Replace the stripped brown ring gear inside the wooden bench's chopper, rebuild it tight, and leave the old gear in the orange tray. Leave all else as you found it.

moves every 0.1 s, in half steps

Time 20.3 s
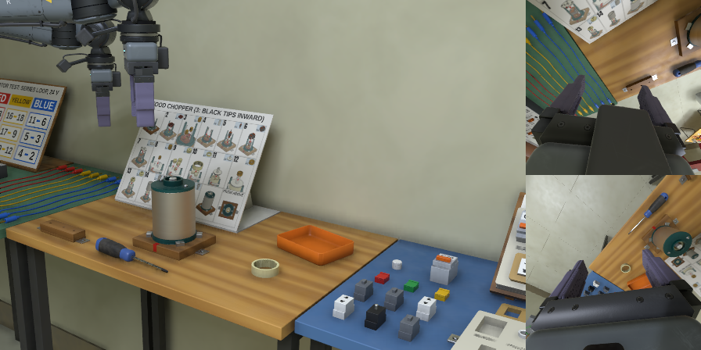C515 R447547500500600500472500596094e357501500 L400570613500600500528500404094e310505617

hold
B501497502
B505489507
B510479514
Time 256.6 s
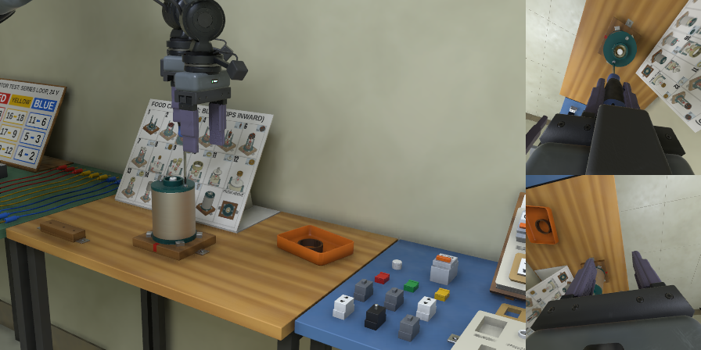C515 R473560502500600500443500417062e475469432 L458557554498600500517500598030e402463595

L500500500500384500500e501512510
L500500500500382500500e500508507
L501500498500384500500e498500503
L501500498500384500500e499502502
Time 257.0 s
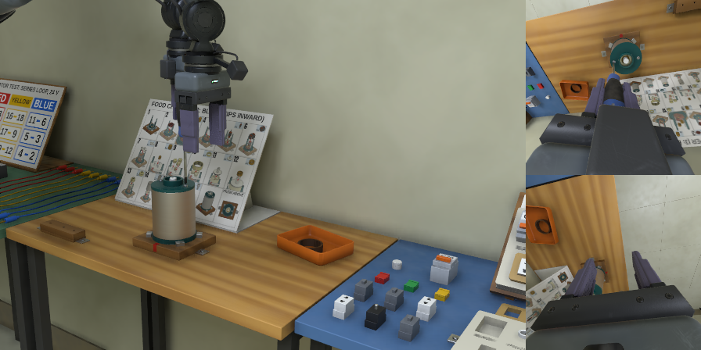C515 R473560502500600500443500417062e475469432 L458557554499600499434501575030e401465597

L501498498500384500500e499500502
L500500500500384500500e499498502
L500500500500382500500e501502503
L500500500500382500500e500500500
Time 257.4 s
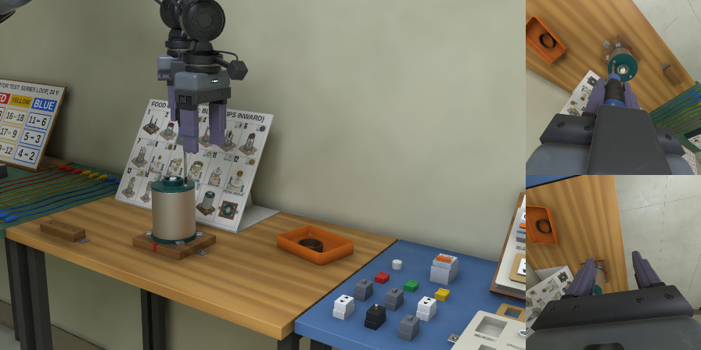C515 R473560502500600500443500417062e475469432 L458557554501600499400501495030e401466597

L502498501499384502500e502506501
L502498501499384502500e500500500
L499502502500386500500e499494497
L499508502500406500500e500496496
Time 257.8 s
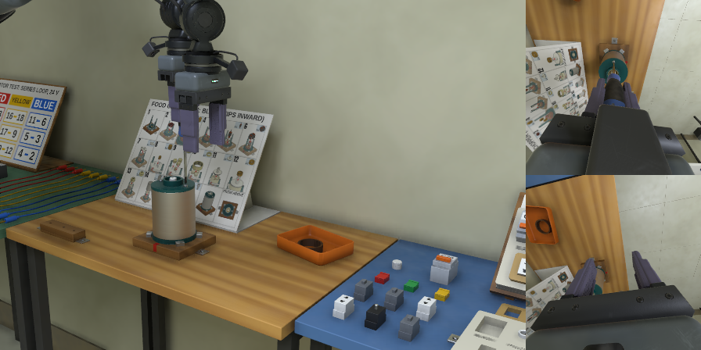C515 R473560502500600500443500417062e475469432 L458557554501600500441500420030e401465597

L500512500500440500500e503506499
L501508498500508500500e500496496
L500504500500572500500
L498504499500600500500
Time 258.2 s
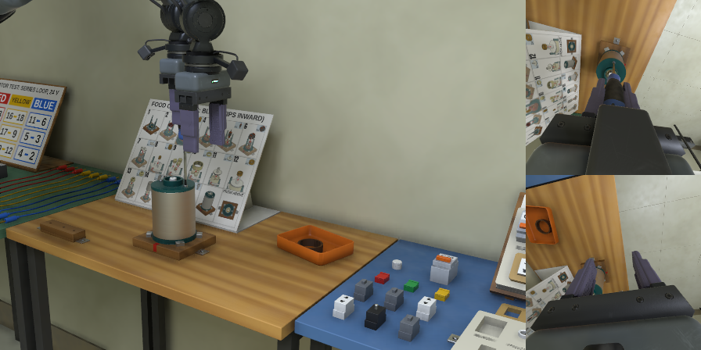C515 R473560502500600500444500417062e475469432 L458558554501600499440500420030e401464596

L498504499501606498500
L498504499501608498500
L498504499500606500500
L500504500500606500500
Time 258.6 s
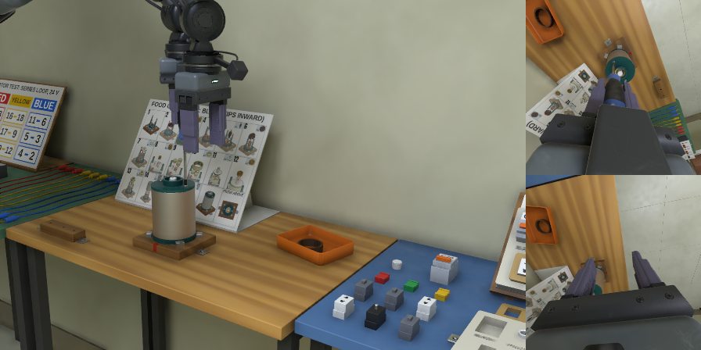C515 R473560502500600500444500417062e475469432 L458558554500600499401500488030e400459593

L498504499500606500500
L498504499501606498500
L498504499501608498500e494470472
L498504499500608500500
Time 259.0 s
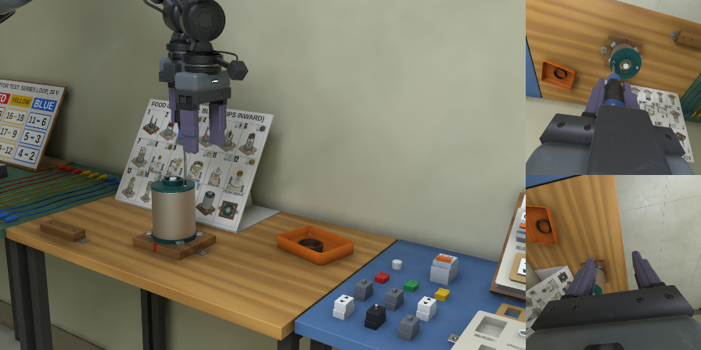C515 R473560502500600500444500417062e475469432 L458558554499600498423500563030e399453589

L498504499501606498500
L498504499501606498500e499490487
L500504500500606500500e502502497
L500504500500606500500e502506501
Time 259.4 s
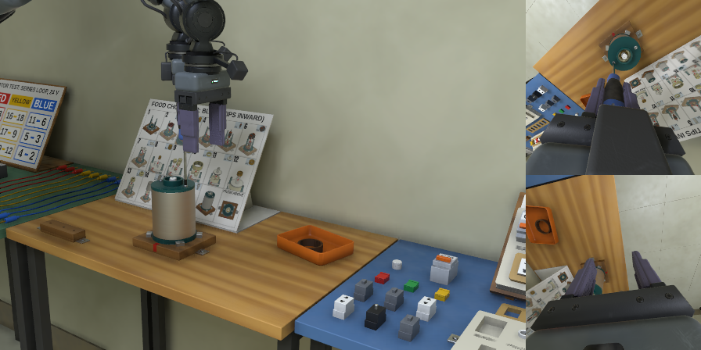C515 R473560502500600500443500417062e475469432 L458558554498600500492500600030e399451585

L499504502498606499500e501506506
L499504502498606499500e501504506
L500504500500606500500e502502501
L500504500500596500500e502504501
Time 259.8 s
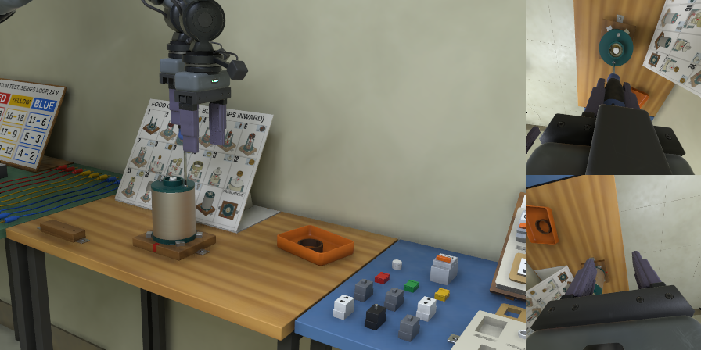C515 R473560502500600500444500417062e475469432 L458558554498600500565501576030e399451585

L500504500500580500500
L500504500500566500500e499494494
L498504499501552498500
L498504499501532498500
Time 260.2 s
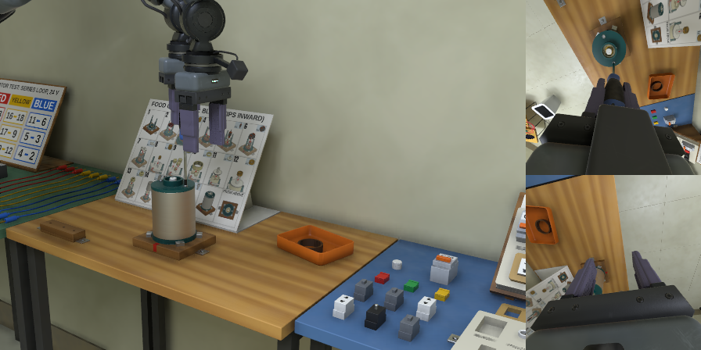C515 R473560502500600500443500417062e475469432 L458558554499600501593501537029e399450584

hold
hold
L500504500500530500500e502512511
L500504500500552500500
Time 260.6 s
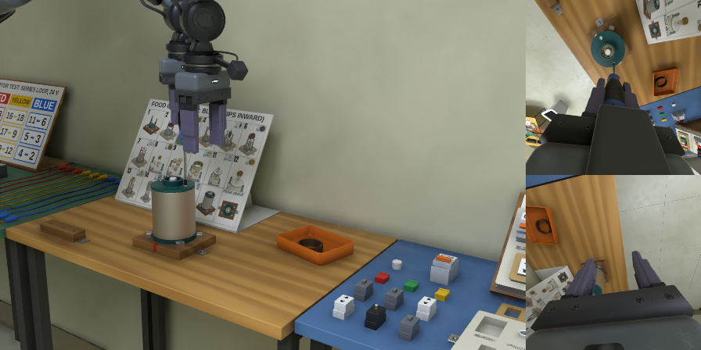C515 R473560502500600500443500417062e475469432 L458558554499600501597501526029e399451585

L500504500500560500500e500502504
L500504500500558500500
L500504500500538500500e500502504
hold
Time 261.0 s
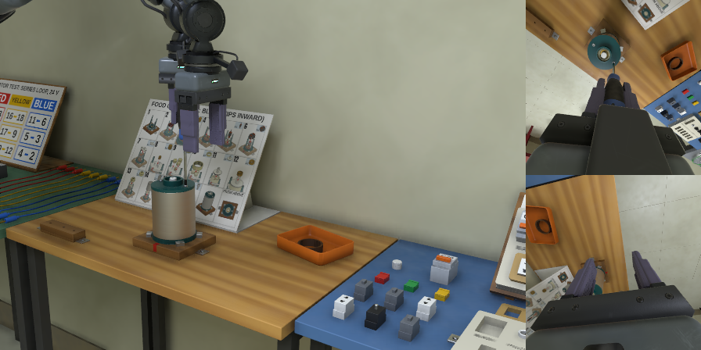C515 R473560502500600500444500417062e475469432 L458558554499600501600501493029e399451585

hold
hold
L498500499501494498500
L498498499501480498500
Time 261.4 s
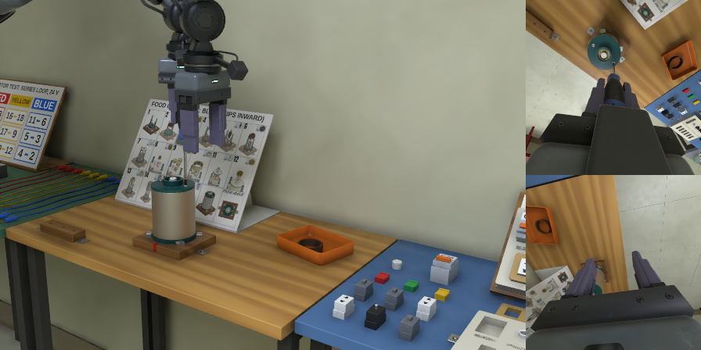C515 R473560502500600500443500417062e475469432 L458558554500600501600501494030e399451586

L500490500500472500500
L500480500499472502500
L498470496500470500500
L494464491500464500500
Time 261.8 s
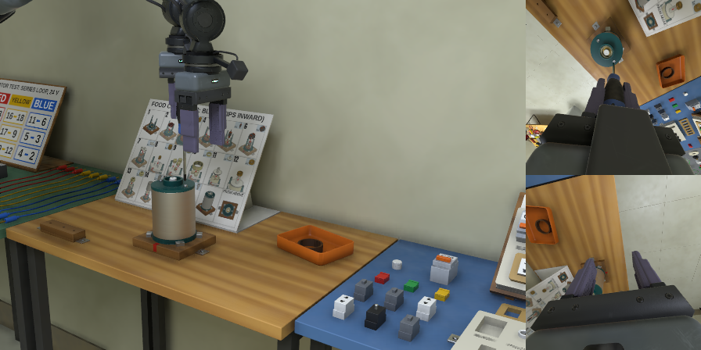C515 R473560502500600500443500417062e475469432 L458554553499600501599500516030e398451587

L484474485500440500500
L476490478500414500500
L474498474500404500500
R499502502502500501494 L474500474500402500500
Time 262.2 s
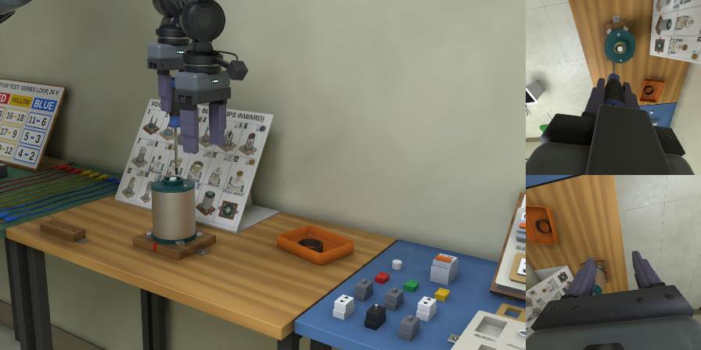C515 R473560502500600500443500417062e475469432 L453551549499600501573500568030e398453591

R490512508509500513500 L474500474500400500500e504520517
R479524518519502526500 L474502474500402500500e505520515
R469536526527504539500 L474502474500402500500e507524514
R462542533534504548500 L475504472500400500500e504512505
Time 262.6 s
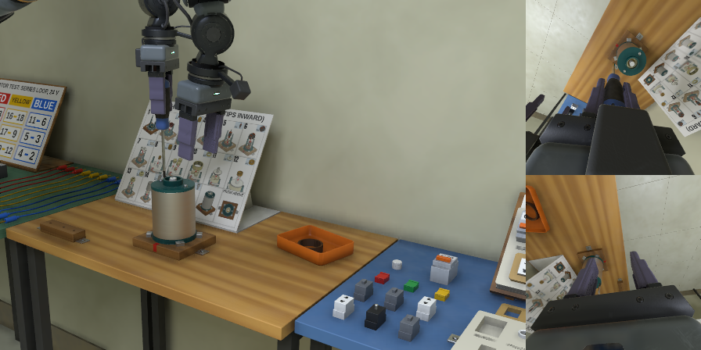C515 R469565506482598513442500418056e474476427 L448551543499600500506500600030e399458595

R460544536538504553500 L474510474500400500500e504506498
R460542536539504554500 L474514474500400500500e507516500
R461540535540504552500 L474522474500402500500e508512495
R462540533539504551500 L474532474500404500500e512518493
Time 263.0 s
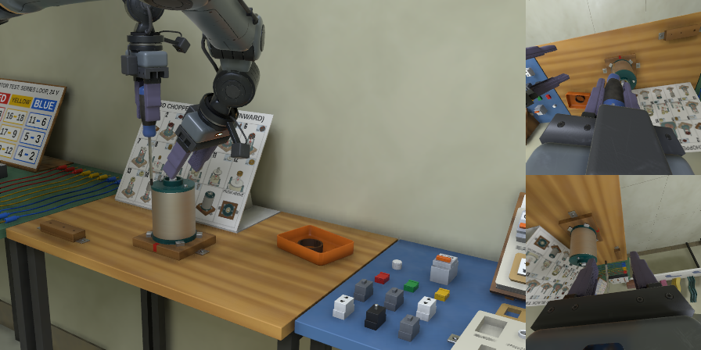C515 R460574514448576539440500420056e473489421 L442554537500600500436500576030e401460594

R462538533539504551500 L476554478500412500500e519542496
R464538534540504552500 L481576481500426500500e525562497
R466536531540504552500 L489590488500456500500e525564495
R470534528540504549500 L495592497500484500500
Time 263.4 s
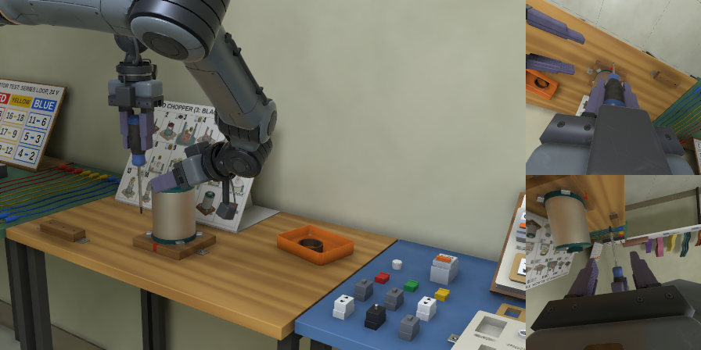C515 R452582521426536557438500421056e475503425 L438570533500600500406500533030e406472593

R475528524534504540500 L500578500
R479522518526504531500 L500558500
R490512508514502516500 L500530500
R496504502504502505500
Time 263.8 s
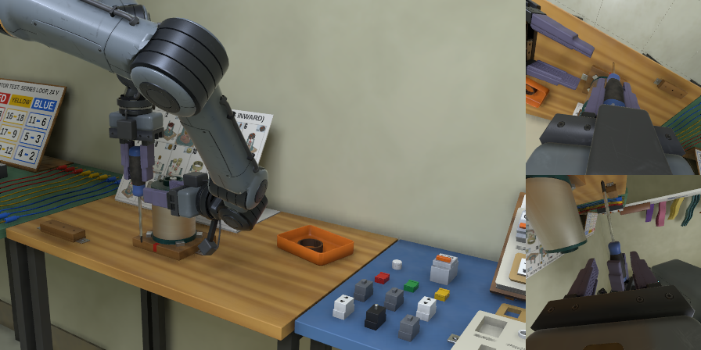C515 R448587525423507563437500422056e474518430 L437583533500600500405500532030e408481592

hold
hold
R482502513
R465504525
